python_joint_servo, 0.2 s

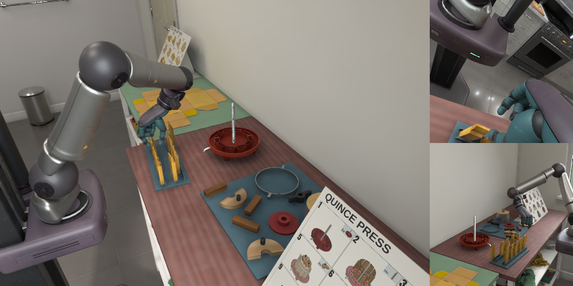R joints 25 35 62 100 -3 87 -128, 350 155 185, 0 -1 -100, -97 22 0, 13, tips 15 26 124, 15 66 125, 6 43 74, -10 40 66, -22 39 59. Torso joints 656. Base. Camera 222 -763 736, 30 79 -53, 92 -38 -5
arm.servo_j([0.445, 0.617, 1.075, 1.744, -0.049, 1.526, -2.235])
arm.gripper.move(0.013)
arm.move_thumb(0.015, 0.026, 0.124)
arm.move_index(0.015, 0.066, 0.125)
arm.move_middle(0.006, 0.043, 0.074)
arm.move_ring(-0.010, 0.040, 0.066)
arm.move_little(-0.022, 0.039, 0.059)
torso.move(0.656)
base.move(0.000, 0.000, 0.000)

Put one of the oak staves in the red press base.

arm.servo_j([0.413, 0.650, 1.071, 1.745, -0.090, 1.521, -2.265])
arm.move_index(0.015, 0.067, 0.125)
arm.move_little(-0.021, 0.039, 0.059)
